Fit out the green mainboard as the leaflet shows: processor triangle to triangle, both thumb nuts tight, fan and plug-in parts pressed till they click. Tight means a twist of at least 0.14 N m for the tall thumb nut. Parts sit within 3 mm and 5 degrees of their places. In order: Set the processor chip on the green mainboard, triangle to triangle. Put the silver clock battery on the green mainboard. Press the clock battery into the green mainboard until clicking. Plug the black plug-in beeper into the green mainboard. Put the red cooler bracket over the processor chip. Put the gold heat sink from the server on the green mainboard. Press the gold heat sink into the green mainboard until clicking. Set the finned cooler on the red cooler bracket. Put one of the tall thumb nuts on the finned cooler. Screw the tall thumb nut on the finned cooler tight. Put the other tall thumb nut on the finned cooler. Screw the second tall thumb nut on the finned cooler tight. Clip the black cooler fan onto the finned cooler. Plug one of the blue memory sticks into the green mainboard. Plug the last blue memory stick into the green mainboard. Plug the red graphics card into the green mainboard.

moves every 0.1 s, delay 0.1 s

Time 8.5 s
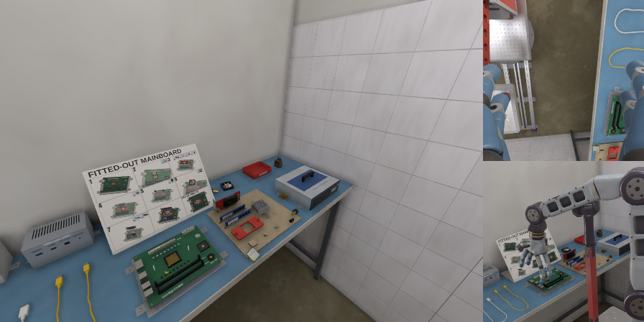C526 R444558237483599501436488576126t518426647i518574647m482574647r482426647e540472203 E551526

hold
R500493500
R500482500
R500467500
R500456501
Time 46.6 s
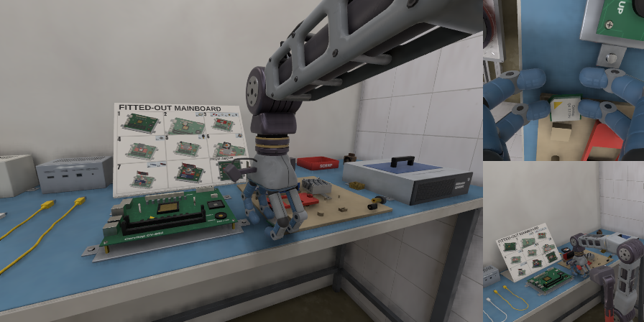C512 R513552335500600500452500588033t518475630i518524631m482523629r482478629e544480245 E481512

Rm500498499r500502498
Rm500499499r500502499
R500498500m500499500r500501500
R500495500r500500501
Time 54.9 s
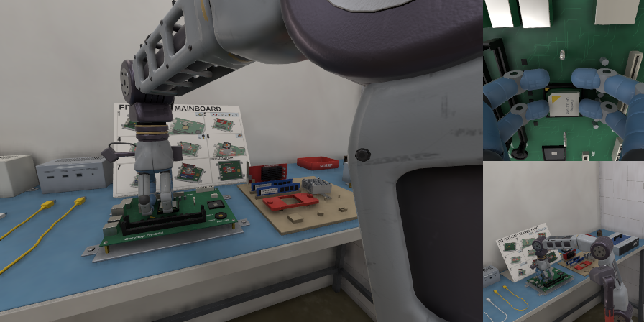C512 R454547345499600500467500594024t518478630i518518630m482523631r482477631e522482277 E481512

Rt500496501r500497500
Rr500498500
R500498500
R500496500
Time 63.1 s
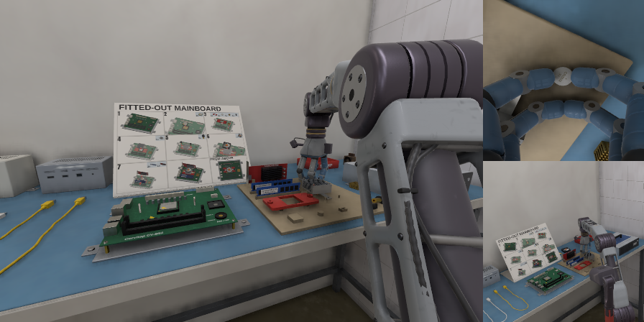C512 R558551404500600500572500570014t518485630i518515631m482506630r482494630e546492310 E481512

R493473493500499500500
R479473479500497500500
R465478465500495500500
R457485455500494500500
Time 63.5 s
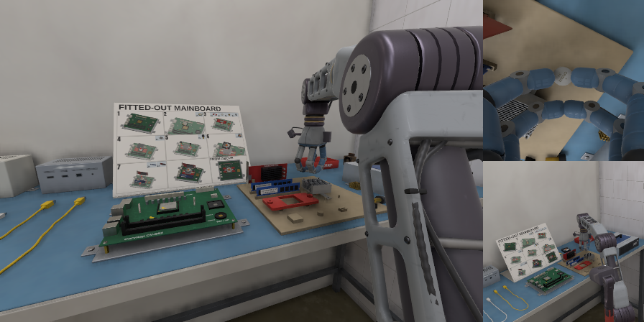C512 R550541396500600500569500572014t518485630i518515631m482506630r482494630e543488302 E481512

R456491453500493500500
R455495453500493501500
R454496454500493501500
R454496454499493501500
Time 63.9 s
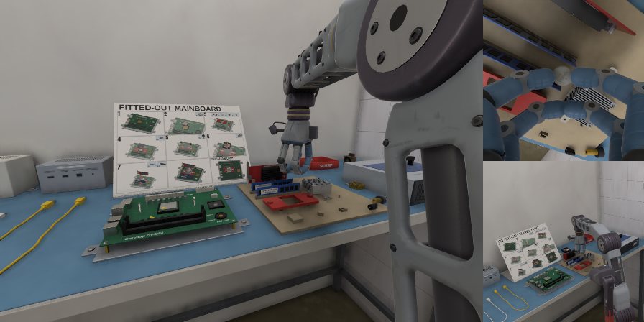C512 R533538378500600501562499578014t518485630i518515631m482506630r482494630e538482282 E481512

R455496454499493500500
R455496453499493500500
R455496453500493501500
R455496454500493501500
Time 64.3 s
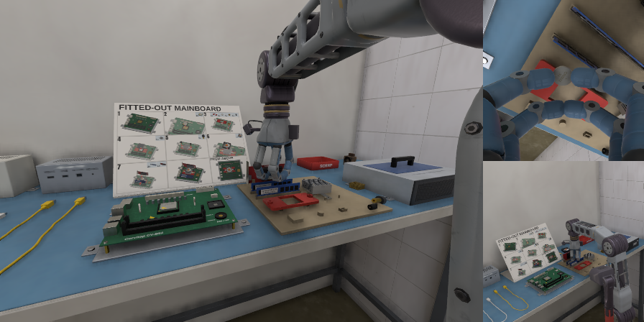C512 R514536359501600500554499584014t518485630i518515631m482506630r482494630e538480266 E481512

R455497454499493501500
R454501454499493501500
R457506457499494501500
R469518469500496501500
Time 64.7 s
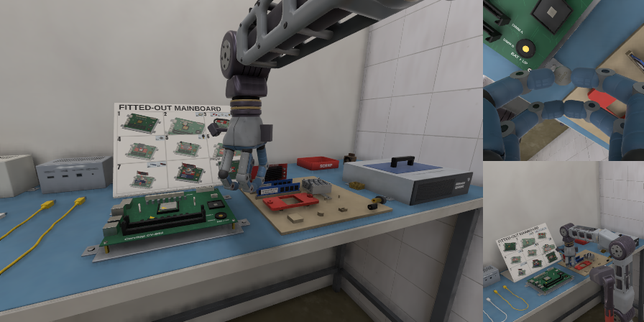C512 R497537340500600500546499589014t518485630i518515631m482506630r482494630e541479256 E481512

R484527484499498501500
R494522495499499501500
hold
hold
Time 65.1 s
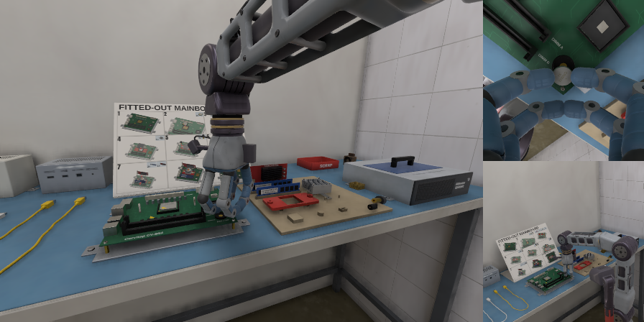C512 R492544336500600500544500590014t518485630i518515631m482506630r482494630e542479254 E481512

hold
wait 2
R499501501
R498502501
R499504501
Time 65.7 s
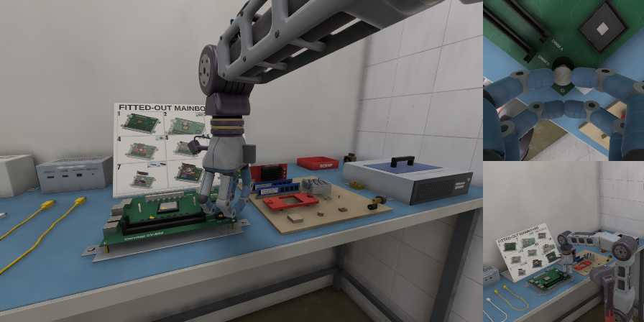C512 R492545336500600500544500590014t518485630i518515631m482506630r482494630e542479255 E481512

R500505500
R500505500
R500505500
R500505500
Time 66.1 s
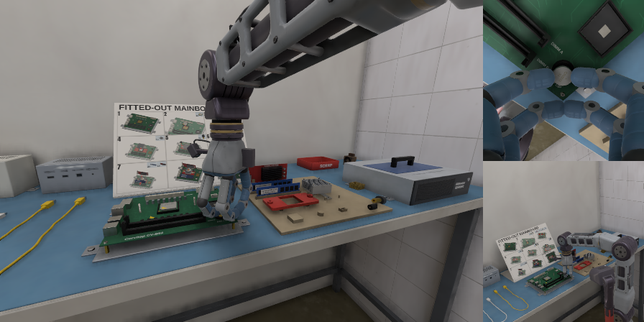C512 R492546336500600500544500590014t518485630i518515631m482506630r482494630e542479255 E481512

R500505500
R500505500
R500505500
R500500500
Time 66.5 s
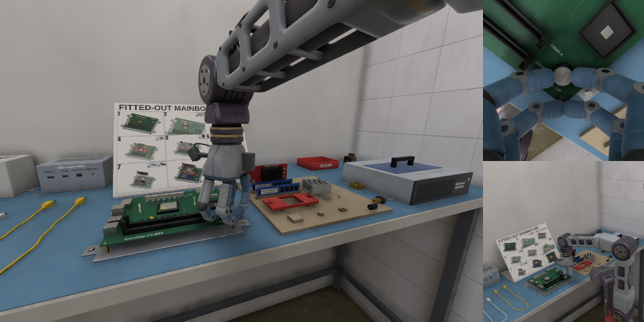C512 R492548336499600500544500590014t518485630i518515630m482506630r482494630e542479255 E481512

hold
hold
hold
hold
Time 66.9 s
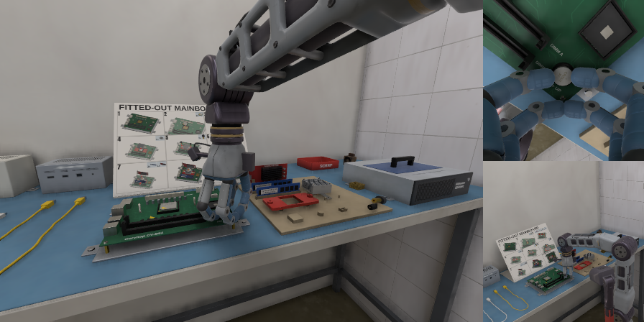C512 R492548336499600500544500590014t518485630i518515631m482507630r482494630e542479255 E481512

hold
Rt500502499i500495498m500497499r500503499
Rt500501500i500498500m500499500r500501500
Rt500499500i500501500m500501500r500499500
R500499500
Rt500498500i500502500
R500499500t500498500i500503500m500503500r500497500
R499496499t500495500i500506500m500510500r500490500
R497492496t500496500m500511500r500489500
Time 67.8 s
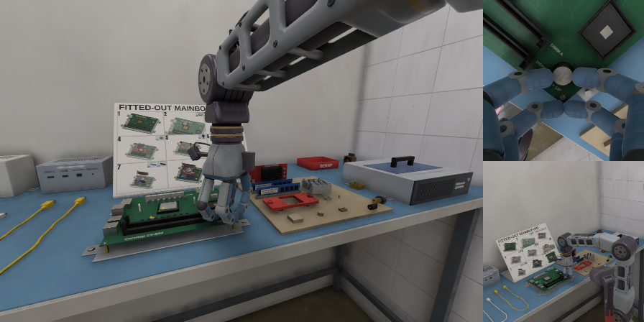C512 R492547336500600500544500590018t518483630i518517631m482509630r482491630e542479255 E481512

R495494492t500499500i500503500
R493499490i500499500m500504501
R495503492
R498504496
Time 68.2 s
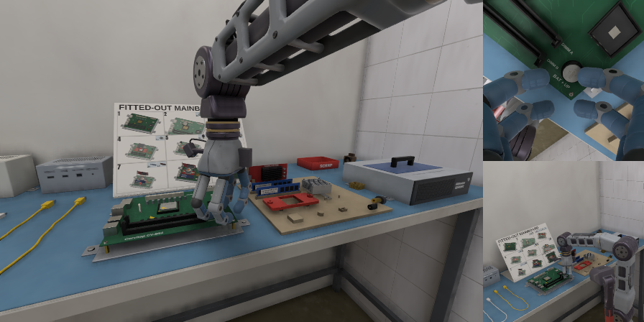C512 R490546333500600500544500590024t518481630i518520631m482518630r482482630e543480254 E481512

R500507499
R500509500
R500509501
R500509500
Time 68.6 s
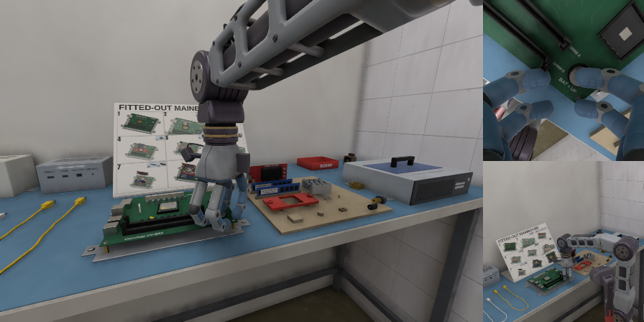C512 R490548333499600500544500590022t518481630i518519628m482519631r482481630e543480253 E481512

R500509499i500501503
Ri500502505
Ri500501506
Ri500501507
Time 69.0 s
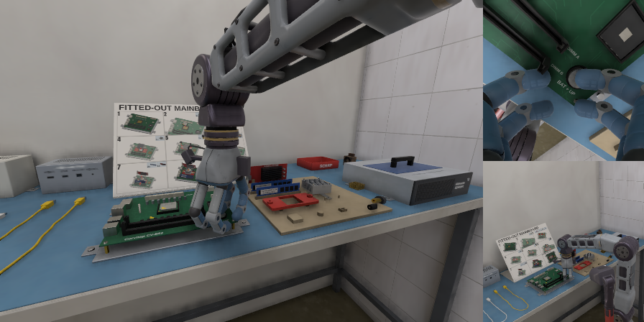C512 R490548332499600501544499590022t518481630i518519627m482519631r482481630e544479252 E481512

Ri500502507
R502497499499497499500i500502508
R505482500501492498500i500502508
R513474502504483496500
